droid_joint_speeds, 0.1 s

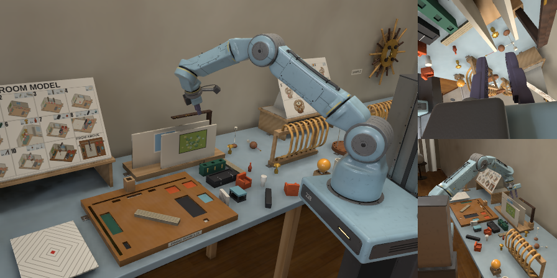R joints 52 56 3 64 -53 77 -61, 411 -558 226, -34 -26 -90, 9 -97 24, 22. Torso joints 586. Base. Camera 794 753 702, -29 -87 -40, -96 29 7

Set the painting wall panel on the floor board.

[-0.27, 0.52, -0.06, -0.82, -0.21, 0.93, -1.19, 0.69, 0.000, 0.000, 0.000, 0.00]
